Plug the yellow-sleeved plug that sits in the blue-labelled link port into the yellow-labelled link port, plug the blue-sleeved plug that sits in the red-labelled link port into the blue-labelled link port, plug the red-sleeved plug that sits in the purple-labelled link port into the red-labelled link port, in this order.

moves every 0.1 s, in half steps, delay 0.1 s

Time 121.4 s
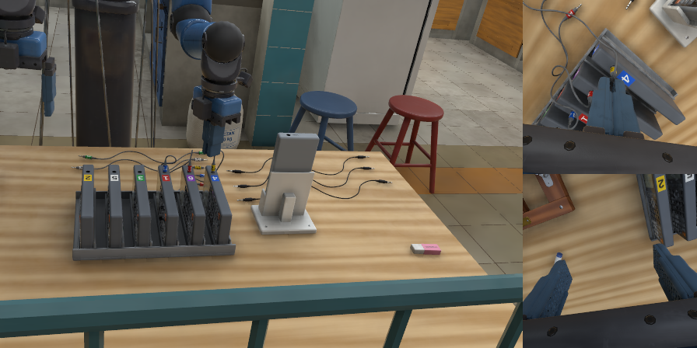C529 R407608475500600500600500510094e378574545 L489634512500600500569499428000e468592588

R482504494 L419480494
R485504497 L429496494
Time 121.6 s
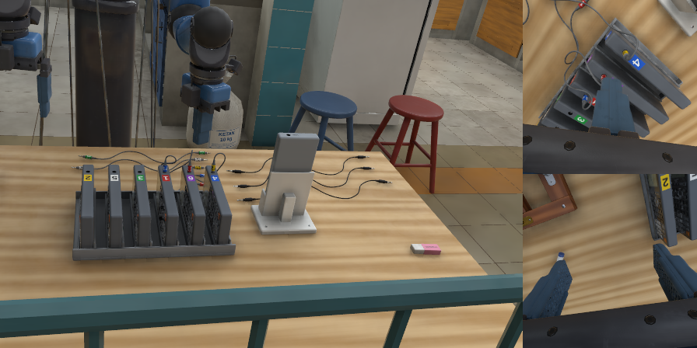C529 R406609474500600500600500510094e377574545 L482630512501600500569499428000e467592587

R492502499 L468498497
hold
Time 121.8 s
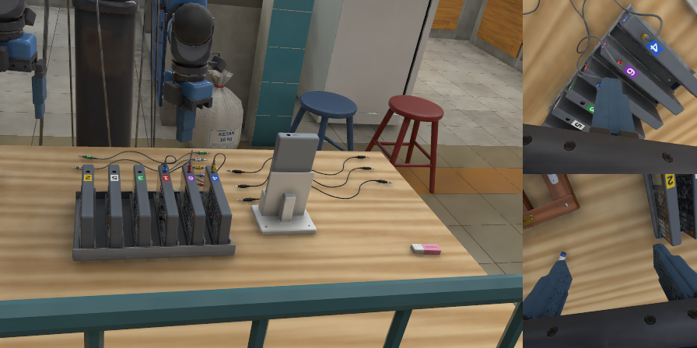C529 R404609474500600500600500510094e376574545 L475630511501600500569499427000e465592587

L503500500
L503500500500500500534
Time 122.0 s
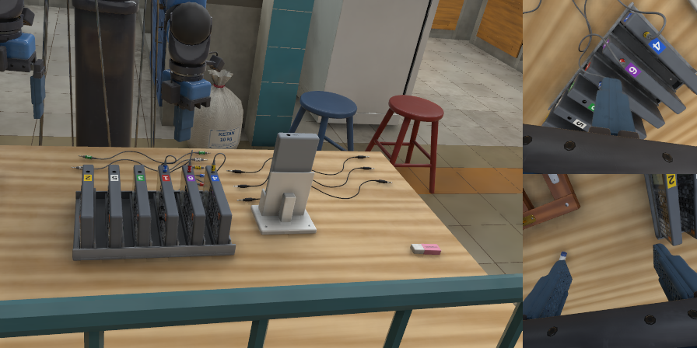C529 R404609474500600500600500510094e376574545 L475629511501600500569500428000e465592587

L514502502
L531506504
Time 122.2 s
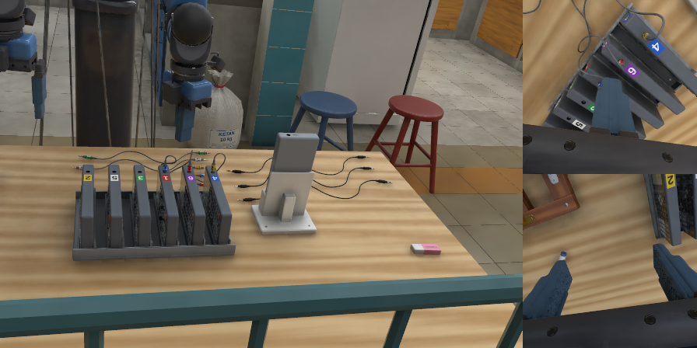C529 R404609474500600500600500510094e376574545 L476629511501600500569499428000e465592587

L544510504
L552512505
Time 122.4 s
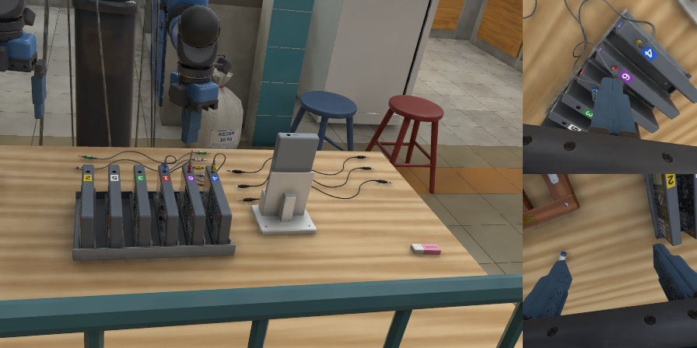C529 R404609474500600500600500510094e376574545 L480630511501600500569500428007e466592587

L551514503
L542514505501500502500
